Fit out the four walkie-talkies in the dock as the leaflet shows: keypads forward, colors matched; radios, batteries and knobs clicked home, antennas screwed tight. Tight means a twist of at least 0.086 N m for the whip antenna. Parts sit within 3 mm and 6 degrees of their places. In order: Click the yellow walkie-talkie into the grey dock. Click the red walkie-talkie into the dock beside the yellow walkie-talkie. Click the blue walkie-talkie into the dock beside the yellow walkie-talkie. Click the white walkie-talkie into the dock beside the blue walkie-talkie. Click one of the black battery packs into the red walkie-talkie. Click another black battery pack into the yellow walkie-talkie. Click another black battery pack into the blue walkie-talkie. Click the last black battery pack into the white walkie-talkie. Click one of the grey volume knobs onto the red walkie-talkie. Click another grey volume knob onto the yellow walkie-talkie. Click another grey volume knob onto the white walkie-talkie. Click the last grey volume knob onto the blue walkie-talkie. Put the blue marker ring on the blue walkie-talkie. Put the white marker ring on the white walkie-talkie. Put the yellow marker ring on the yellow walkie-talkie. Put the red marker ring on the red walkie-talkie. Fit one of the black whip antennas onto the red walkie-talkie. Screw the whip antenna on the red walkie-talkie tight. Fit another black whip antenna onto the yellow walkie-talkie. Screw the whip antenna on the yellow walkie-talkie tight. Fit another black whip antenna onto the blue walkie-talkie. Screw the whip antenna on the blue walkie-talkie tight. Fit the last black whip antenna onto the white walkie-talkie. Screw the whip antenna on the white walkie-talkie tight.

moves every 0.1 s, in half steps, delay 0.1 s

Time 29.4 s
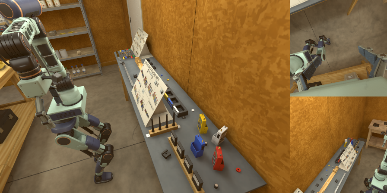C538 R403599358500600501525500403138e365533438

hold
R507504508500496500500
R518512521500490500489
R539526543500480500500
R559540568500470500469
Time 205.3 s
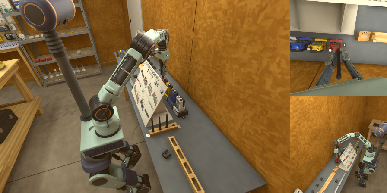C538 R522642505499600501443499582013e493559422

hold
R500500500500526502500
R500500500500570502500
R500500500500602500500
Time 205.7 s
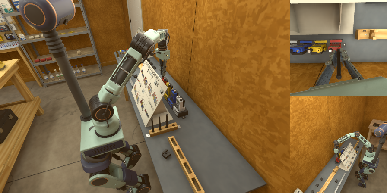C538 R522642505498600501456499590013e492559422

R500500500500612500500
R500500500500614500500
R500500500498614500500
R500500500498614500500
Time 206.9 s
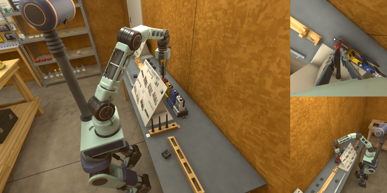C538 R522642505499600501587501451013e478552430

R500498498498614500500
R500498498500614500500
R500498498500614500500
R500498498498614502500
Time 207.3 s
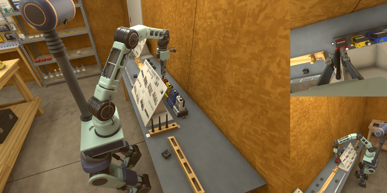C538 R522642505498600501521501402013e474552433

R500498498498614502500e490500510
R500498498498612500500
R500498498498614500500
R500498498498614500500
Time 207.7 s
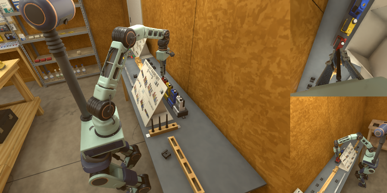C538 R522642505498600501440500420013e471552436

R500498498498614500500
R500498498498612500500
R500498498498614502500
R500498498500590502500
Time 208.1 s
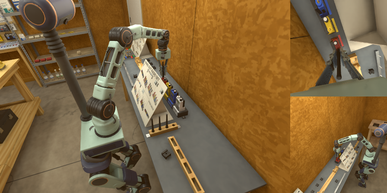C538 R522642505499600501400499492013e467552439

R500498498500544500500
hold
hold
R502498498498500500513
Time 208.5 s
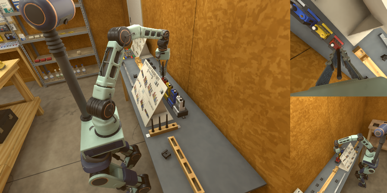C538 R522642505499600501403498523013e465552440

hold
hold
hold
R498500500500492500500
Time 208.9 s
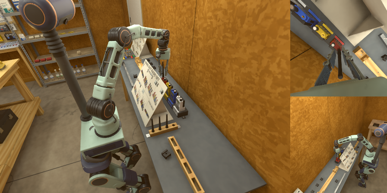C538 R522642504499600501403499523026e465552440

R498500500502452500500
R500500500502410500500
R502500500500390500500
R502500502500388500500
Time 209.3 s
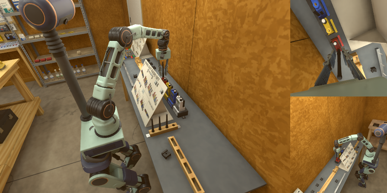C538 R522642504499600501402499478026e467551439

R500502502500388500500
R500500500502386500500
R500500500502386500500
R500500500502388498500
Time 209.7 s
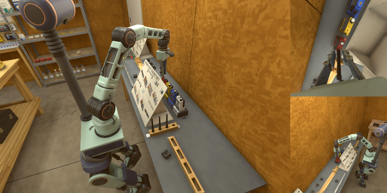C538 R522642505498600501452500412026e471552436

R498502502500388498500
R498500502500386500500
R500500502500388500500
R502500500500388500500
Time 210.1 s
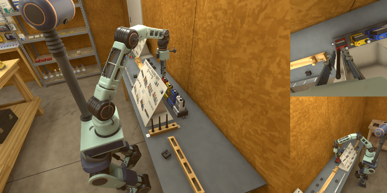C538 R522642505498600501534501406026e474552433

R500500500500386500500
R500500500500386500500
R498500500502388500500
R498500500502388500500
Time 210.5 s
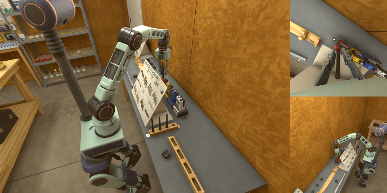C538 R522642505498600500593501464026e478553431

R500500500500388500500
R500502500500388500500
R500502500500388500500
R498500500500386498500
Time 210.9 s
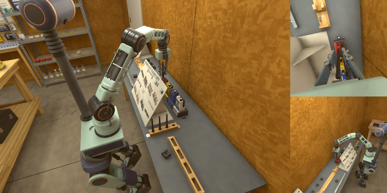C538 R522642505498600500590501544026e483554428

R498500500502386500500e526510484
R498500500500388500500
R502500498500386500500
R500500502502388500500
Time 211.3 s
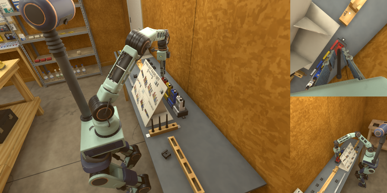C538 R522642505499600500515500599026e489556424

R500502500502386500500
R500500498500396500474
R500500500500436500500
R500500500500478500500
